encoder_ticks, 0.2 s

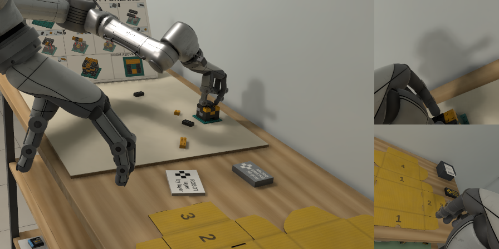R joints 61 110 -49 117 -86 60 -148, 492 -400 280, 0 0 -100, 100 0 0, 104, tips 9 -10 133, 25 112 135, 7 113 135, -11 113 131. L joints 47 67 -57 98 37 -73 90, 713 459 52, 8 -2 -100, -76 -65 -5, 2, tips 17 -37 123, 19 -64 124, 7 -48 69, -11 -46 61. Torso joints 670. Base. Camera 619 -997 598, 2 92 -39, 100 2 8
2747,3300,1493,3385,1067,2736,366,104,9,-10,133,25,112,135,7,113,135,-11,113,131,2587,2815,1403,3168,2471,1213,3076,2,17,-37,123,19,-64,124,7,-48,69,-11,-46,61,670,0,0,2048

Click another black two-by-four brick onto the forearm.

2747,3299,1493,3385,1067,2736,366,104,9,-10,133,25,112,135,7,113,135,-11,113,131,2586,2814,1403,3167,2470,1213,3076,7,16,-33,122,18,-68,124,7,-48,69,-11,-46,61,670,0,0,2048
